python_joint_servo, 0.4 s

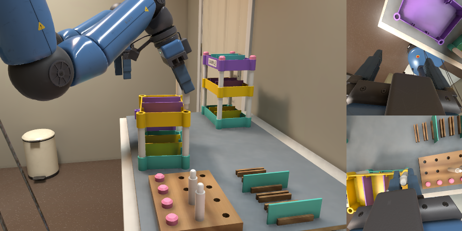R joints -30 10 109 -18 -101 40, 513 -42 245, 40 -11 -91, -28 -96 -1, 18. L joints 26 18 97 0 -115 -26, 487 412 217, 0 0 -100, 0 -100 0, 94. Torso joints 831. Base. Camera 138 -688 394, 44 85 -29, 89 -46 0
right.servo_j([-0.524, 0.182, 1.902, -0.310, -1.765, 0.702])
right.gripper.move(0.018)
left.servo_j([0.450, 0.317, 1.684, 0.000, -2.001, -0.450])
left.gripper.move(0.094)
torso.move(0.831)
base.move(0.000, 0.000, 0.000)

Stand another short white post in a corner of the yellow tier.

right.servo_j([-0.524, 0.163, 1.872, -0.308, -1.718, 0.717])
right.gripper.move(0.000)
